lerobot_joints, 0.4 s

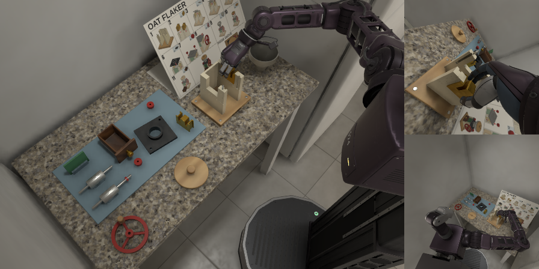R joints 15 71 -23 97 95 -53 -58, 454 -342 141, 19 -9 -98, 50 87 1, 40, tips 13 13 104, 20 66 105, 5 65 105, -9 34 52, -18 33 47. Torso joints 793. Base. Camera 367 410 1001, 12 -48 -87, -97 -24 0
{"j1.pos": 15.2, "j2.pos": 71.2, "j3.pos": -22.6, "j4.pos": 97.4, "j5.pos": 94.6, "j6.pos": -53.1, "j7.pos": -58.4, "grip.pos": 49, "thumb_x.pos": 13.1, "thumb_y.pos": 13.1, "thumb_z.pos": 103.9, "index_x.pos": 20.4, "index_y.pos": 65.5, "index_z.pos": 105.3, "middle_x.pos": 5.2, "middle_y.pos": 65.5, "middle_z.pos": 105.2, "ring_x.pos": -8.6, "ring_y.pos": 34.1, "ring_z.pos": 52.2, "little_x.pos": -18.1, "little_y.pos": 33.1, "little_z.pos": 47.4, "t1.pos": 792.6, "forward.pos": 0.0, "left.pos": 0.0, "turn_left.pos": 0.0}

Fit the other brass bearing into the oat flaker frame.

{"j1.pos": 15.2, "j2.pos": 71.5, "j3.pos": -22.5, "j4.pos": 97.8, "j5.pos": 94.6, "j6.pos": -53.2, "j7.pos": -58.0, "grip.pos": 50, "thumb_x.pos": 13.2, "thumb_y.pos": 12.8, "thumb_z.pos": 103.9, "index_x.pos": 20.4, "index_y.pos": 65.7, "index_z.pos": 105.3, "middle_x.pos": 5.2, "middle_y.pos": 65.6, "middle_z.pos": 105.1, "ring_x.pos": -8.6, "ring_y.pos": 34.4, "ring_z.pos": 55.3, "little_x.pos": -17.9, "little_y.pos": 33.3, "little_z.pos": 49.6, "t1.pos": 792.6, "forward.pos": 0.0, "left.pos": 0.3, "turn_left.pos": 0.0}
